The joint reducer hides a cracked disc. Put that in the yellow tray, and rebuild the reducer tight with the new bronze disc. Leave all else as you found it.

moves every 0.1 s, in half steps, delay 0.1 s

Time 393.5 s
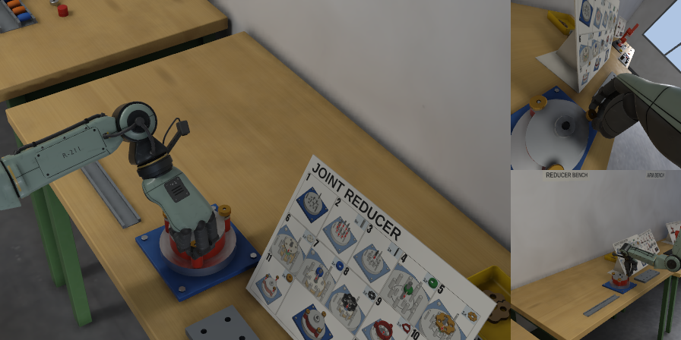C540 R468762507500600500566500425005t510544646i531573650m507562645r487552568e370705482

Rt514530488i497480493m500492497
R508496508t513525491i498483495m500495499r500499501
R510498511t513506499i499495498m501506502r500498505
Rt509481506i500507500m501516503r500499506
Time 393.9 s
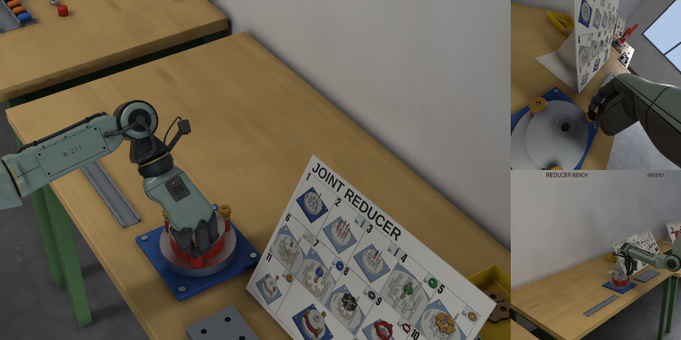C540 R468761507500600500566500425000t509555642i531571650m507566648r487551569e371705482

Rt507475507i500511501m501515502r500497509
Rt510471508i500511501r500498508
Rt514472506i499505500r500499505
R499514506500500502500t516476504
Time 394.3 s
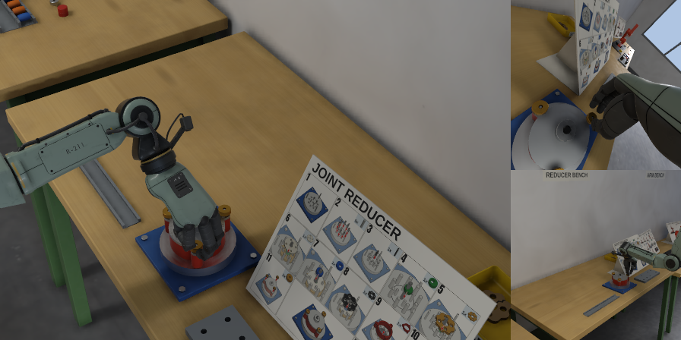C540 R469761508500600501566501425029t515534648i531582650m508581650r487548579e372704483

Rt505496501m500501500
R499492498t499505500
R497480497t496507499m500501500
R500472500500494500500t497505499m500501500
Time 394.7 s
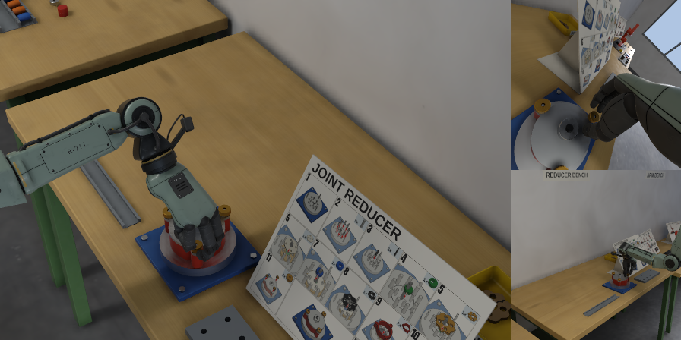C540 R469761508500600500566501425038t522525649i530582650m508582650r487548580e372704483

R505470505500482500500
R507478512500462500500
R510490519500442500500
R509498521500432500500
